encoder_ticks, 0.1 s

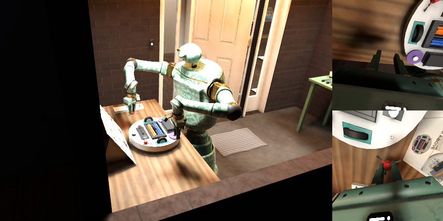R joints 111 44 -105 109 -115 97 -68, 482 -195 142, 0 -1 -100, 97 23 0, 21. L joints 114 58 -100 120 130 -106 72, 441 254 179, 0 0 -100, -38 -93 0, 36. Torso joints 259. Base. Camera 1245 1179 1022, -54 -69 -49, -80 60 3
3315,2546,857,3293,736,3150,1273,21,3342,2707,911,3409,3526,838,2873,36,259,0,0,2048

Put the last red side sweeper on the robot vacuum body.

3286,2459,874,3245,738,3134,1343,0,3340,2707,911,3408,3524,840,2871,36,260,0,0,2048
